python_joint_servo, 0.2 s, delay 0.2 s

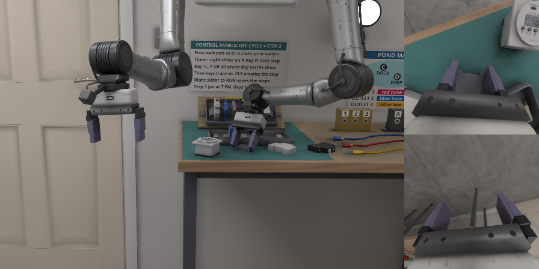R joints 18 -8 9 89 -5 -101 170, 515 -218 140, 8 9 -99, 5 -100 -9, 94. L joints 13 17 -121 101 -32 -89 -74, 46 10 16, 55 -17 -82, -29 -96 0, 51. Torso joints 761. Base. Camera 1403 165 377, -95 -20 -24, -21 98 2
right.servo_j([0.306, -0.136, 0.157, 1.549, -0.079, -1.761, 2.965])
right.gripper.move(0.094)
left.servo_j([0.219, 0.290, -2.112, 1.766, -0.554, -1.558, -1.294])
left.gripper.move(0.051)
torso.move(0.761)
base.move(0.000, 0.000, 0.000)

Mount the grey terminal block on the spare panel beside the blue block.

left.servo_j([0.236, 0.304, -2.107, 1.803, -0.546, -1.569, -1.311])
left.gripper.move(0.041)
